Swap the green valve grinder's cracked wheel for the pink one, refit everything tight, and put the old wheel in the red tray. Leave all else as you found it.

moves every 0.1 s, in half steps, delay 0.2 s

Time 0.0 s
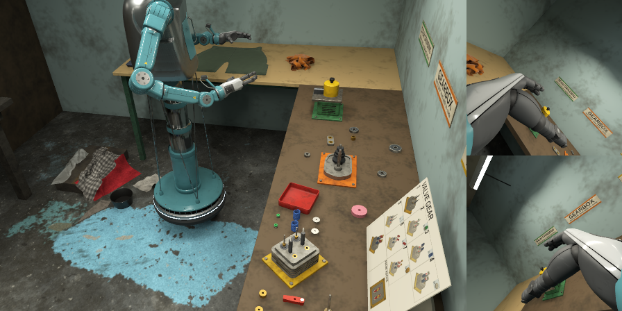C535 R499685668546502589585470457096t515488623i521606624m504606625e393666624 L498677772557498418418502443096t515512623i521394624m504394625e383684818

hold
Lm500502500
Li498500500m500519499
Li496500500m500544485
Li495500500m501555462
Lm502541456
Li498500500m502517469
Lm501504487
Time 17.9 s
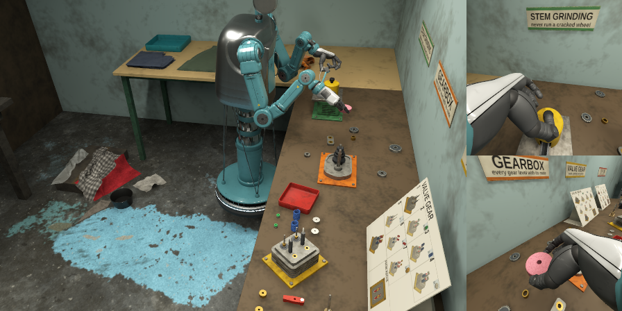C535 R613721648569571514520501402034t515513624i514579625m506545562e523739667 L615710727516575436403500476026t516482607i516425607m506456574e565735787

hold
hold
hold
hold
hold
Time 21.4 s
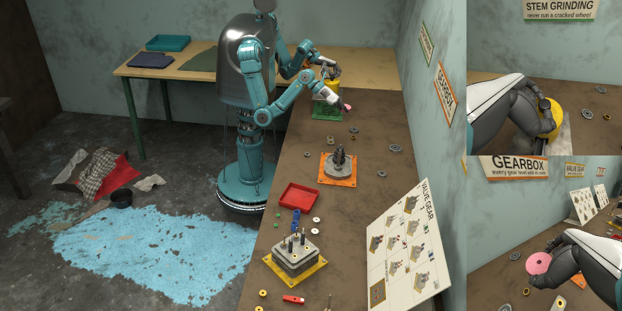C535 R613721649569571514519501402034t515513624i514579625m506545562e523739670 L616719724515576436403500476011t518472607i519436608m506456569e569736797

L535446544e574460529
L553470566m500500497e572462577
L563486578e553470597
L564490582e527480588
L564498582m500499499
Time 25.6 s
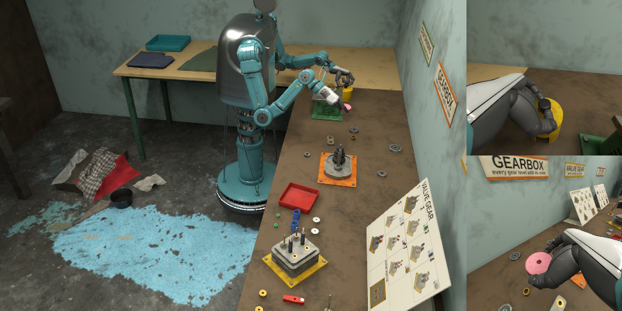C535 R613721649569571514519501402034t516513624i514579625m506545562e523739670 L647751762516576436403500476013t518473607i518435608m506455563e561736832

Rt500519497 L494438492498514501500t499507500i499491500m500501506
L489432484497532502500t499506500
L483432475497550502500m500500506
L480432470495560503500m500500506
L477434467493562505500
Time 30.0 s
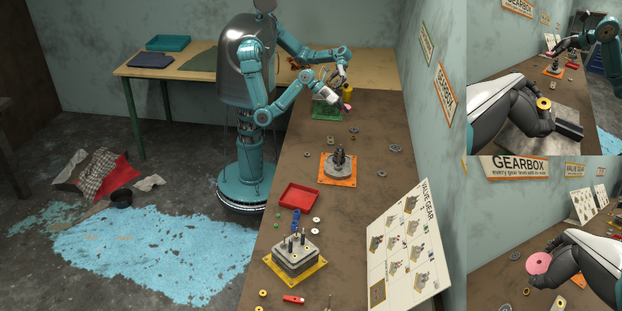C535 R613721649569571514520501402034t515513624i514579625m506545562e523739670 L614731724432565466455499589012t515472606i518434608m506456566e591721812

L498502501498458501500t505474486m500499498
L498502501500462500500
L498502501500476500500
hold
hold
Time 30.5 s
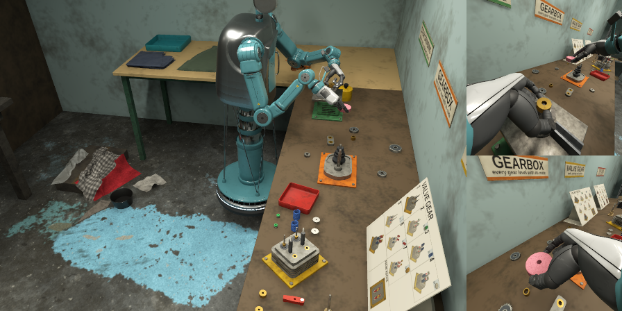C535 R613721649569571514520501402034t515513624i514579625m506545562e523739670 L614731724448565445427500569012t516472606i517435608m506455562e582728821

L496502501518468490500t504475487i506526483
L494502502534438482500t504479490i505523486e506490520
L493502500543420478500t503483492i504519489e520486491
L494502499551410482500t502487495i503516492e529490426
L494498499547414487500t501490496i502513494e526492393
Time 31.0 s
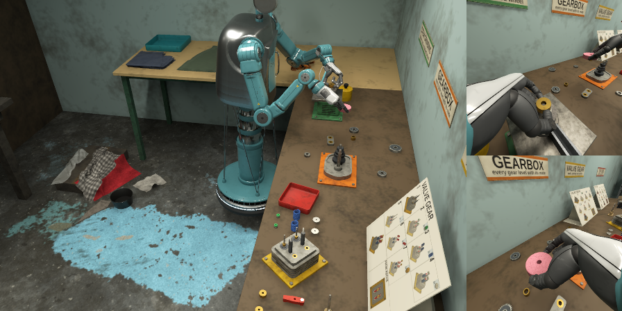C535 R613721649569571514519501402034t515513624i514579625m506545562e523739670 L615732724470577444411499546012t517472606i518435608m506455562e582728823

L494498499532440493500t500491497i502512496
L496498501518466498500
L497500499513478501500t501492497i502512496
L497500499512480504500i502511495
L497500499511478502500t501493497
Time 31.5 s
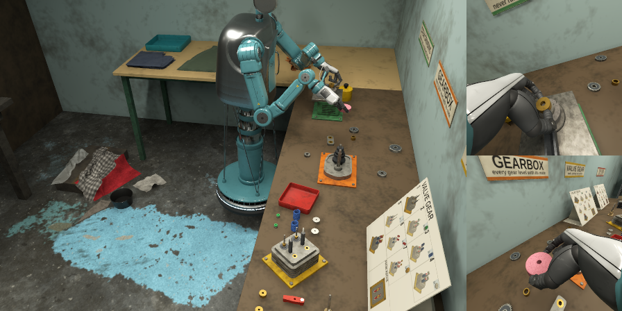C535 R613721649569571514519501402034t515513624i514579625m506545562e523739670 L616732725502593463400500494013t517473607i517435608m506455562e587725805

L493498490508482502500e551446479
L493498493511482502500t500493497i502511496e599386500
L496500501512480504500e600362497
L497500502512476504500t502494498e567380481
L497502499516470506500e545382457
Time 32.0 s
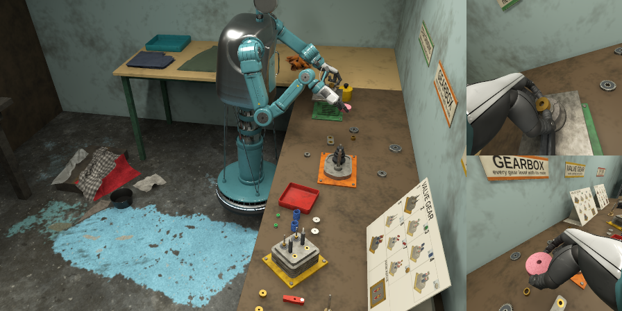C535 R614721649569571514519501402034t515513624i514579625m506545562e524739670 L616732724506596474403500477013t516472606i518434608m506455562e597714799

L497502499526454513500e530366424
L497500499532438519500e508370402
L497500499529428517500e486400405
L497500499514426510500t500495498i501510496e478436425
L497500499502424503500t500494498i501511496e479462444
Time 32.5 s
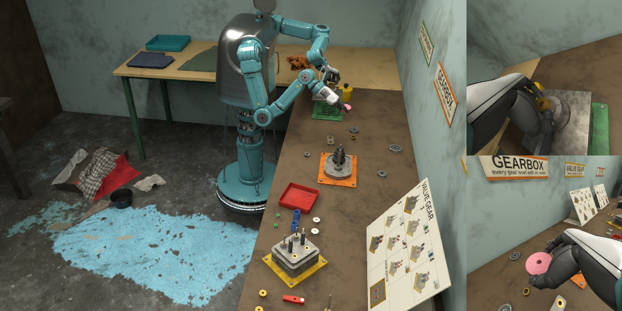C535 R613721649569571514519501402034t515513624i514579625m506545562e523739670 L616732725503600497419500441013t518473606i518434608m506455562e608681785

L497500499500422500500e479478456
L497500499500436500500e483488468
L497500499500466500500
hold
hold
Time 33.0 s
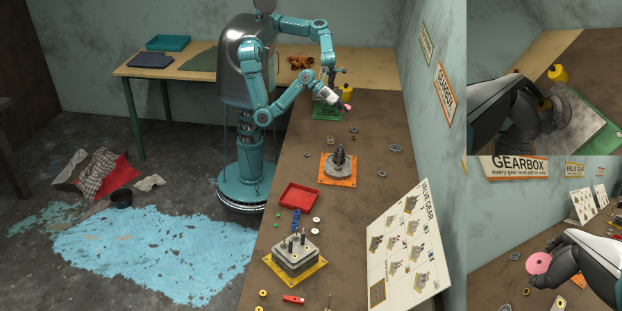C535 R613721649569571514519501402034t515513624i514579625m506545562e524739670 L615732725501600501469501405013t518473607i517435608m506455562e603670771

L497502499500504500500t500494498i502508496
L497500499500508500500t500498499i501503499
L498500501498514501500t500501500i500499500
L498502501498526501500
L500502500500562500500t499502500i499499500e516500530
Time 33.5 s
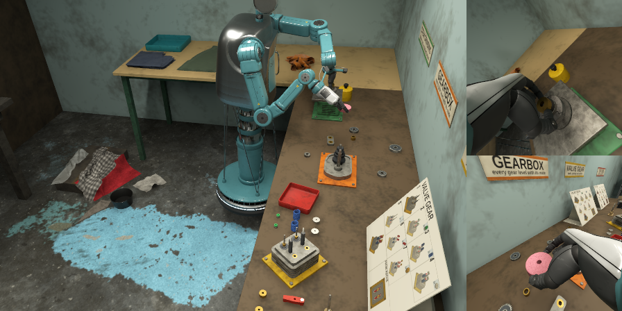C535 R613721649569571514519501402034t515513624i514579625m506545562e523739670 L615732725500600501466501406014t519473607i518433608m506455562e603670771

L501500502501598502500t499503500i500498500e525508551
L501500502501614502500t498505500i499495500m500500501e530514569
L503500501500618500500t499503500i500496499m500501505
L502500499500618500500m500502507
L502498499500618500500i500500499m500502508
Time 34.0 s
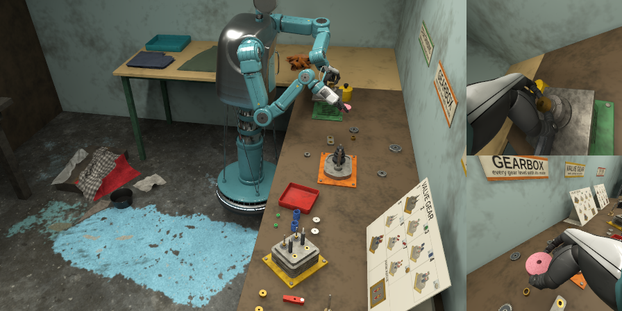C535 R613721649569571514520501402034t515513624i514579625m506545562e523739670 L615732726500600501413500451021t517478607i517429608m506455563e608671780

L500500500501618502500m500500506e518472600
L501500502501618502500m500499505
L500500500499616503500e503478595
L502500499499614503500
L500500500499600503500
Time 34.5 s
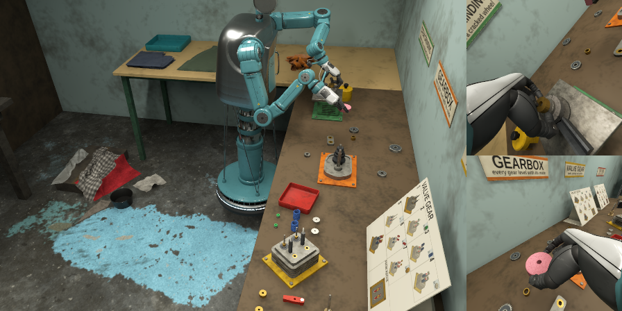C535 R613721649569571514520501402034t515513624i514579625m506545562e523739670 L615732725500600501421500561021t517478607i517428607m506456574e613664809

L503500501498584501500
L504500499498574501500
L503500498498570501500
L502498496500568500500
L501498497500566500500e504554499
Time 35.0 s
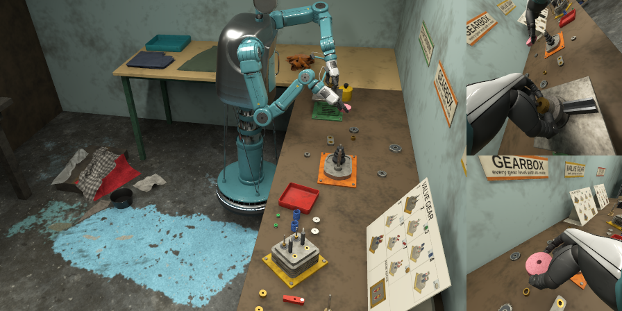C535 R613721649569571514519501402034t515513624i514579625m506545562e523739670 L616732725500600501480499598021t517478607i517428607m506456574e612660817

L499500498500572500500e502592496
L499502503501586502500e500602471
L498500501501602502500
Rt502519497 L496502498500612500500
L498500497500618500500
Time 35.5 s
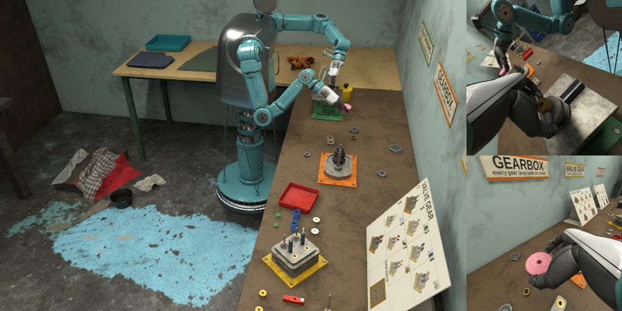C535 R613721649569571514519501402034t515513624i514579625m506545562e523739670 L616732725500600501546499589021t517478607i517428607m506456574e612675815

L499502498500620500500
L499500498502620499500e471484370
L498500501501618497500
L498498501502618496500
L501500502502620496500e454476401
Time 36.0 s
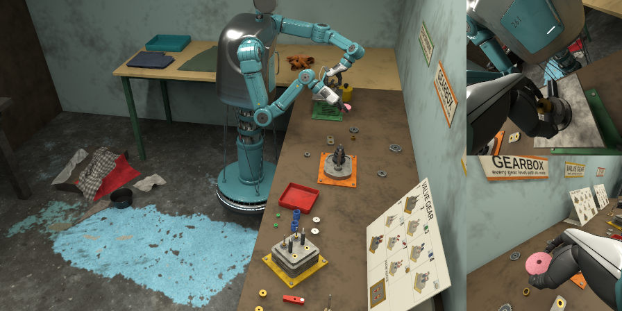C535 R613721649569571514519501402034t516513624i514579625m506545562e523739670 L615732725499600499600501494021t517478607i517428607m506456574e607678781

L501498502502620496500t499499499e461466422
L503498501502620496500e473462453
L502498503502612496500
L502500503502572499500
L503500501502528499500
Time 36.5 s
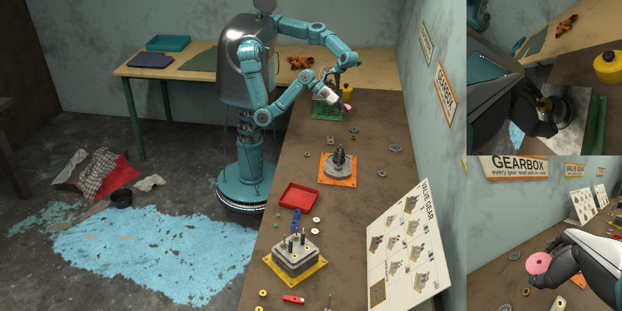C535 R613721649569571514519501402034t516513624i514579625m506545562e523739670 L615732725500600500553500415020t516478606i517428607m506456574e599673765

hold
hold
hold
L502498499498498501500t501496500i501505500
L502496499497494499500
L502498499497494499500i501505500
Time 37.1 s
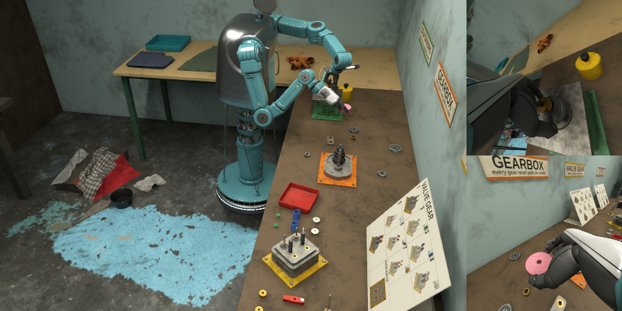C535 R613721649569571514519501402034t516513624i514579625m506545562e524739670 L615732725500600501533501406020t516478606i517428607m506456574e599671764

L502500499500494500500t500500501i500502500
L501500502500490500500t500500499i500502499m500500499
L500500500500478500500t500496499i500505498m500500497
L502500499500442500500t501493498i501508497
L501500497500406500500t501493498m500500497e505512514
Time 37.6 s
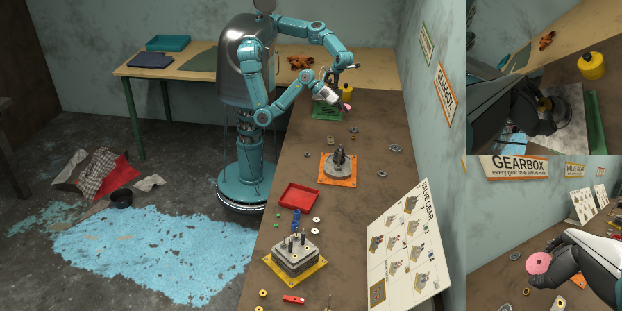C535 R613721649569571514519501402034t516513624i514579625m506545562e524739670 L615732725500600500539500408016t517475606i517432608m506456574e599671765

L502500499498386501500t501492498i501509497m500500497
L503500501498382501500m500500497
L503500501499382503500t501492497m500500497e546508592
L503500501501382502500m500500497
L501500502500380500500
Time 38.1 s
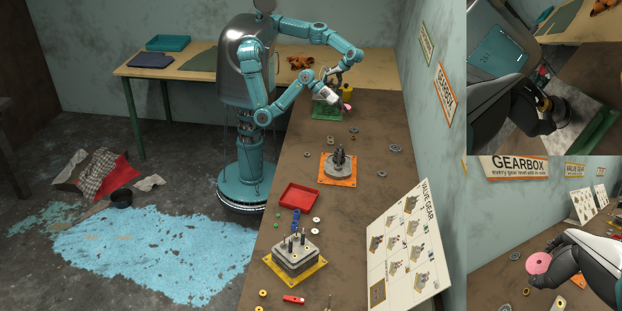C535 R613721649569571514520501402034t516513624i514579625m506545562e523739670 L615732724501600499593499463014t516473606i517434607m506456569e604674772

L501500502498380501500m500500497e531498634
L501500502498382501500
L498500501498384501500
L498500501498396501500m500499498e502464588
L498500501497410502500e498440557
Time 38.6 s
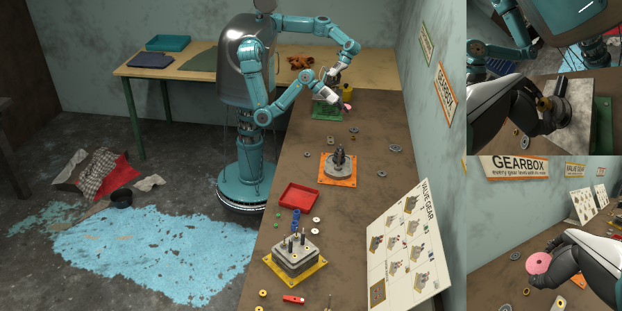C535 R613721649569571514520501402034t516513624i514579625m506545562e523739670 L616732725501600501577499563013t516473606i517434607m506456565e613674802

L497500499498420501500
L497500499500430500500
L497500499500438500500
L496500501500442500500e493450490
L496500501501442502500e499498503
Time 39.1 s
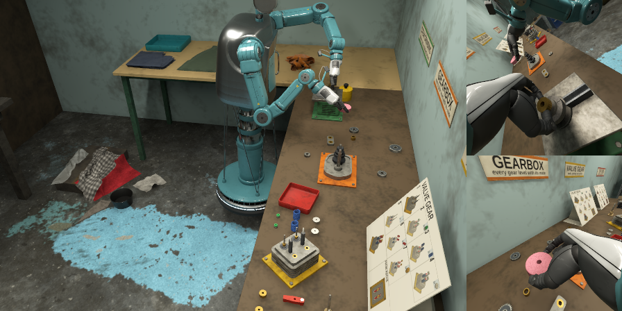C535 R613721649569571514520501402034t516513624i514579625m506545562e523739670 L616732725500600500508500600014t516473606i517434607m506455563e612659816

L494502499501430502500e507558514
L497500499500414500500e509576499
L500500500499398498500
L500498500501388497500
L500498500501382497500e501522410
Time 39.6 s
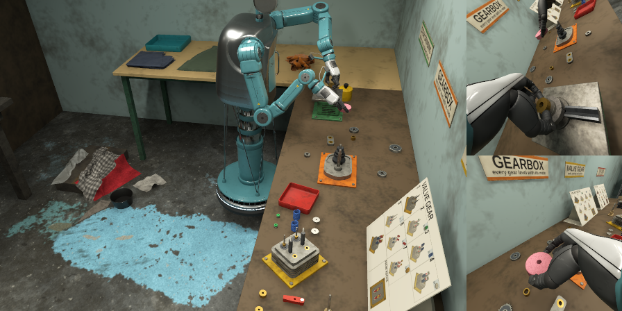C535 R613721649569571514519501402034t516513624i514579625m506545562e523739670 L616732725499600500450499587013t516473606i517434607m506455563e612662816

L500498500502380499500
L500500500502380499500e487512393
L500500500502380499500e478512391
L498498501502380499500e474514402
L497498499503380501500
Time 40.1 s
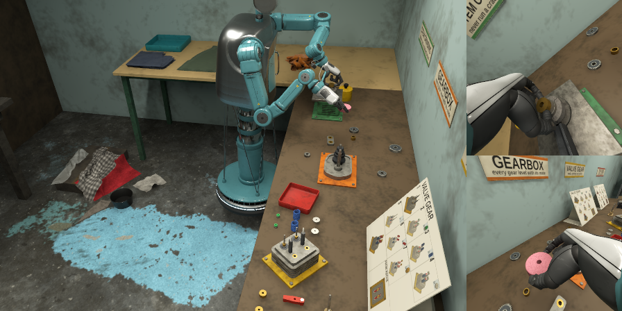C535 R613721649569571514519501402034t516513624i514579625m506545562e523739670 L616732725499600499400499502013t516473606i517434607m506455563e612669795

L497498499503380501500e467516421
L497500499501380502500e467492428
L499498498501406502500e475482449
L499498498501452502500
hold
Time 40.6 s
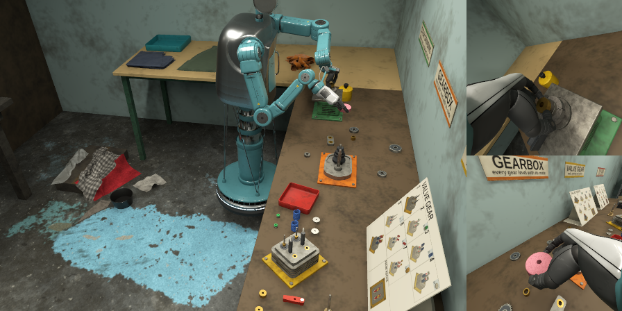C535 R613721649569571514519501402034t516513624i514579625m506545562e523739670 L616731725500600499450499413013t516473606i517434607m506455563e605671774

hold
Rt500519497
Lt502495498i501506498
L498498501500502500500t500498499i500502499
L500500500500506500500t500501500i500499500
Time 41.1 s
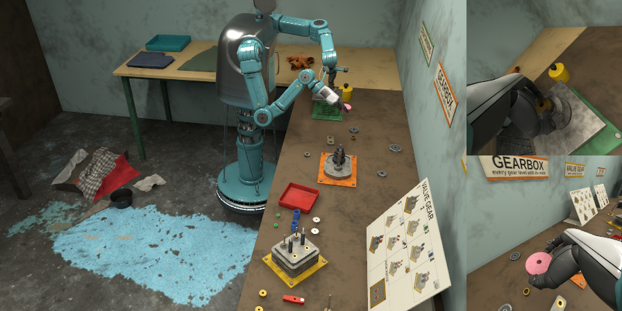C535 R613721649569571514519501402034t515513624i514579625m506545562e523739670 L615731725500600500470499405013t516473606i517434607m506455563e603670770

L500500500500512500500t499502500i500499500
L498500501500524500500t499502500i500499500
L501500502500560500500t499503500i500499500e515498529
L501500502500596500500t499504500i499497500e525504551
L501500502499614498500
